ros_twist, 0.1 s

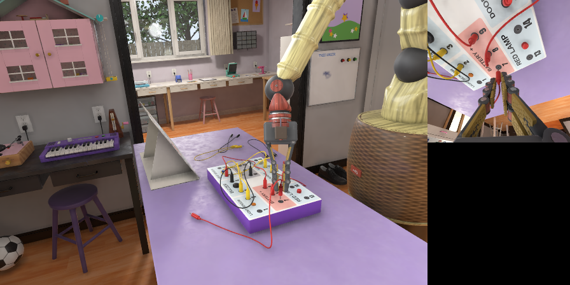R 563 196 108, 10 38 -92, -96 27 1, 10. Base. Camera 799 846 490, -8 -94 -34, -99 10 -6

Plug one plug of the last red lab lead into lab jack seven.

twist: {linear: {x: 0.001, y: 0.002, z: -0.023}, angular: {x: -0.04, y: 0.03, z: 0.00}}
gripper: {position: 0.006}
cmd_vel: {linear: {x: 0.000, y: 0.000}, angular: {z: 0.00}}
